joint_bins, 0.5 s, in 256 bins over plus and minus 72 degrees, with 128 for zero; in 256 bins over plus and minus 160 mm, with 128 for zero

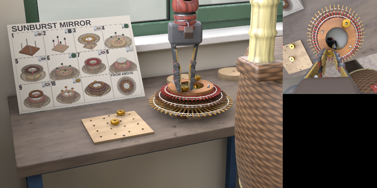R joints -25 12 46 106 1 16 35, 409 177 108, 0 0 -100, -20 -98 0, 23. Torso joints 320. Camera -647 569 474, 92 -23 -33, -25 -97 -3

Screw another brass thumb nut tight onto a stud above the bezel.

128 128 128 128 129 128 122 24 128
